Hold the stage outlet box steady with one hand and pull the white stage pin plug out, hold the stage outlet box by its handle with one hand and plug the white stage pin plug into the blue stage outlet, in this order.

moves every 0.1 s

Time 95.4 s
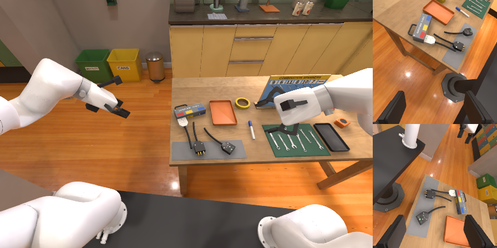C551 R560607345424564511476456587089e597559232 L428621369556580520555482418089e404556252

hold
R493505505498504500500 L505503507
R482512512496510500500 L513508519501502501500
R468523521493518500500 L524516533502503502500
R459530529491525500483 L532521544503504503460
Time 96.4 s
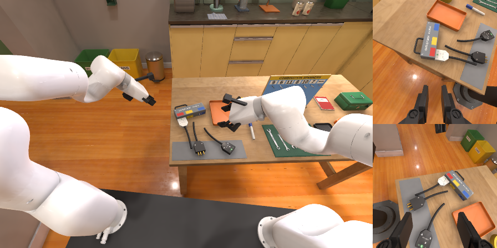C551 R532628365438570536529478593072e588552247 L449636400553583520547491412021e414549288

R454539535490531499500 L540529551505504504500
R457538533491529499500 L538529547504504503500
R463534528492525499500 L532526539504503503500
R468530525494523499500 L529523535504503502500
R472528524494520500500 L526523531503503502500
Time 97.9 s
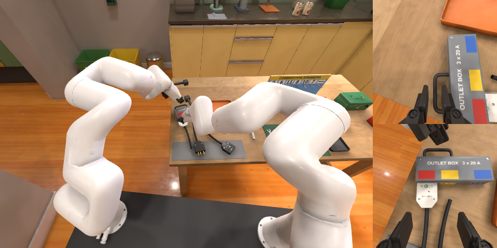C551 R497668396482586548594500535072e544564292 L484670439546586523535507407021e439574332

R500500500500500500500
hold
R500500500
R493500506 L501504501
R483502515 L502512502
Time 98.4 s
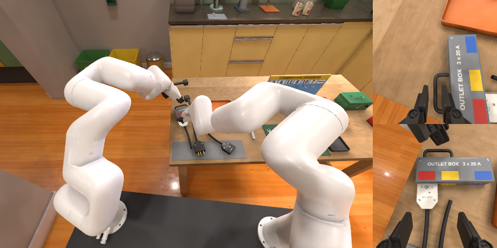C551 R496668398482586547594500535072e544564292 L484670439546585524535507407021e439574332

R477509522 L503520502
R480522521 L502524502
R487531517 L502522502
R491537512 L502522502
R495533508 L501519501
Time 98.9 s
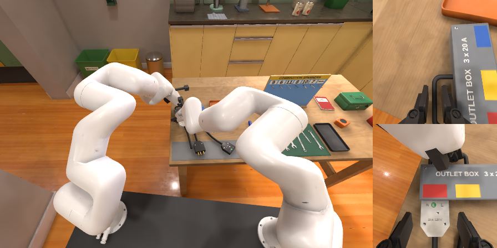C551 R488680406483587547594500535072e536574301 L486681440546585523535507406021e440580336

R498526506 L500513502
R499515503 L499509501
hold
R500502500
R500500500500499500460 L500500499500500500479
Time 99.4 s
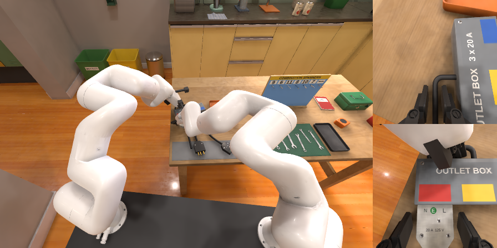C551 R488685407482586547594500535072e535579304 L485684441546585524535507407021e440582338

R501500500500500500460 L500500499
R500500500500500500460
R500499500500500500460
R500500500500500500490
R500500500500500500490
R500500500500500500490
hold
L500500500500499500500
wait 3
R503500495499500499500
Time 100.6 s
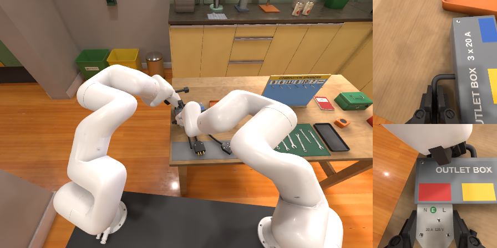C551 R488686407482586547594500535054e535579305 L485684440546585523534507406008e440582337

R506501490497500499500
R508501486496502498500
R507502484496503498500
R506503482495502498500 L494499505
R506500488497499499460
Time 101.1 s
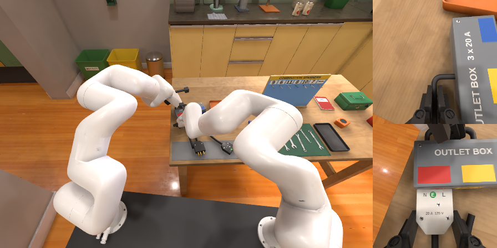C551 R491686401485589543594500534056e536576302 L485684440546585524535507407008e440582337

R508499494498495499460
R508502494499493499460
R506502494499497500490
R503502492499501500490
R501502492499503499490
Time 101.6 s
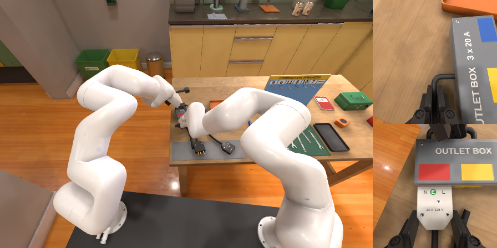C551 R493685400483589542593500537054e539574303 L487684439547585523535506407009e441581337

R501502494
hold
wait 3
R499501500500500500511
R496500505
R492500514503500501500
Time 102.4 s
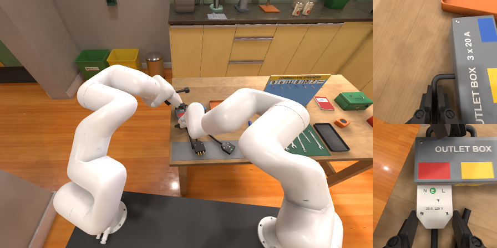C551 R492686400484590542593500537064e538574302 L486684440546585524535507407008e440582337

R490499522505499502500
R492501519505499502500
R494500514
hold
hold
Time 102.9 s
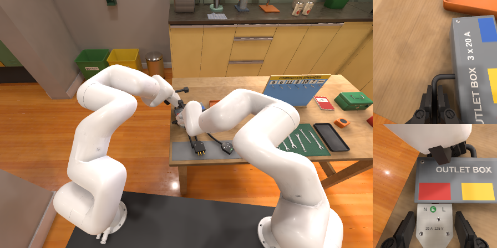C551 R488685407481587546593500538065e536578305 L485684440546585524535507407008e440582337

hold
R500499501501500501460
R500500500500500501460
R500500500500500500460
R501500500500500500460
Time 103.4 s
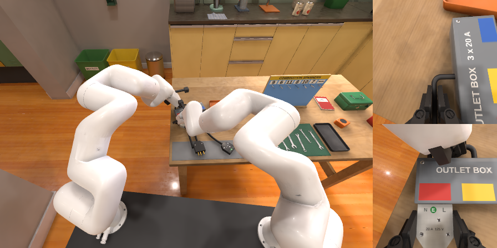C551 R488685407481586546593501538055e537578306 L485684440546585524535507407008e440582337

R501500501500500500490
R501500501500500500490
R501500501500500499490
hold
hold
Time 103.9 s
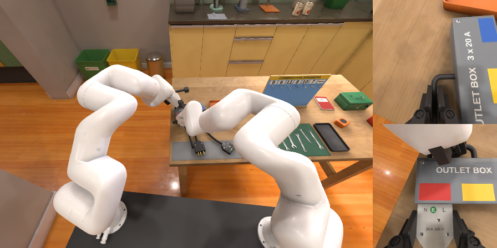C551 R489685407481587546593500538054e537578306 L485684440546585524535507407008e440582337

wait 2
R504501495499500499500
R507501490497500499500
R508501486496502498500
R507502484496503498500
R506502483495502498500
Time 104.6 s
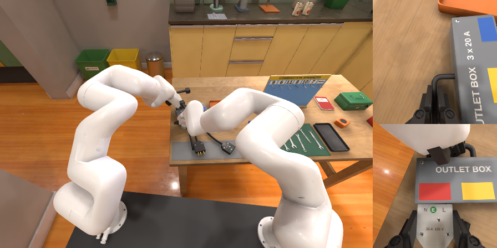C551 R491685405483588545593500536054e537576304 L488684438547585522535506406009e441581337

R507504483495499498500
R508505483496495498500
R507506482497492499500
R505506482497495499500
R503506482497500498500
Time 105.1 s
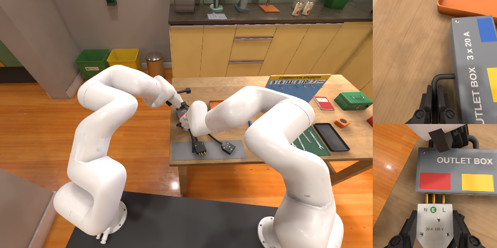C551 R494685401481589541591501541054e541573305 L488684438547585523535506407009e441581337

hold
hold
hold
R499500500500500500500
R499500499
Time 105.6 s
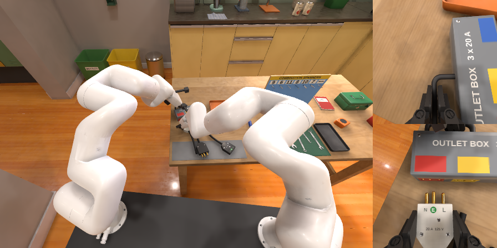C551 R494685398483590540592500539054e540573303 L485684440546586524535507407008e440582337

hold
R500494500497500499500
R501483500492501497500
R506470503491502497500e505489489
R516461508494502498500
